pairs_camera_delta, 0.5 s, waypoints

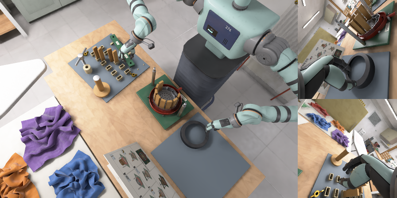R -106 -205 902, -4 41 91, -93 31 -19, 20, tips 12 23 105, 20 56 106, 6 56 105. L 314 152 884, -13 53 84, 98 -6 19, 26, tips 12 -20 105, 20 -59 105, 5 -58 105. Base. Camera 952, 4 -40 -92

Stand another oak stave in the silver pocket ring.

R: position x=-53 y=-46 z=+25 rotation rx=-0.8 ry=+14.1 rz=+32.2 grip=+1 thumb thumb_x=+0 thumb_y=+0 thumb_z=+0 index index_x=+0 index_y=+0 index_z=+0 middle middle_x=+0 middle_y=+0 middle_z=+0 | L: position x=+0 y=+0 z=+0 grip=+1 thumb thumb_x=+0 thumb_y=+0 thumb_z=+0 index index_x=+0 index_y=+0 index_z=+0 middle middle_x=+0 middle_y=+0 middle_z=+0 | base forward=+0 left=+0 turn_left=+0.0
